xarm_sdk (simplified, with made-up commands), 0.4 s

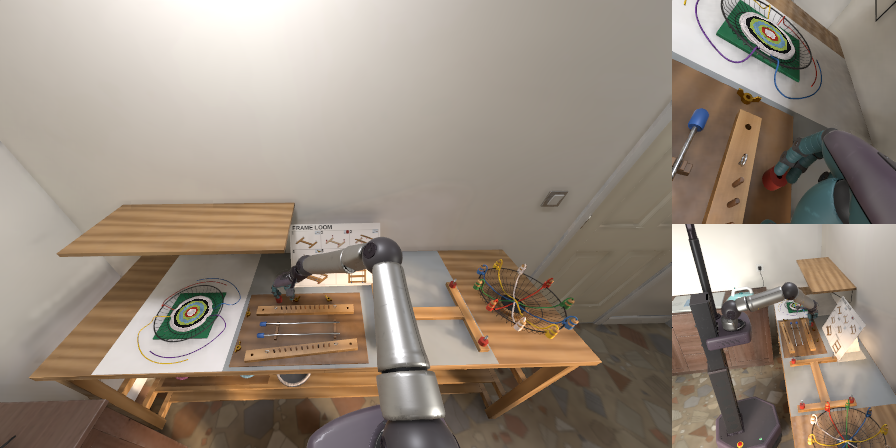R 638 245 62, -1 -1 -100, 44 90 -1, 44, tips 15 17 125, 24 77 126, 6 77 125, -10 40 66, -22 39 60. Base. Camera 29 138 890, 78 -15 -60, -19 -98 0
arm.set_servo_cartesian([638.3, 245.0, 61.9, -179.5, -0.3, 153.6])
arm.set_gripper_position(391)
arm.move_thumb(15.3, 17.4, 124.5)
arm.move_index(24.0, 76.6, 125.7)
arm.move_middle(6.4, 76.5, 125.1)
arm.move_ring(-10.1, 40.0, 65.8)
arm.move_little(-21.7, 38.8, 59.7)
base.move(0.0, 0.0, 0.0)

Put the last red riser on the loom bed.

arm.set_servo_cartesian([661.4, 277.9, 56.1, -180.0, -0.1, 154.4])
arm.set_gripper_position(392)
arm.move_thumb(15.5, 17.2, 124.5)
arm.move_index(23.9, 76.7, 125.7)
arm.move_middle(6.4, 76.6, 125.1)
arm.move_ring(-10.1, 39.9, 65.7)
arm.move_little(-21.4, 38.8, 59.8)
base.move(-0.1, 0.0, 0.0)
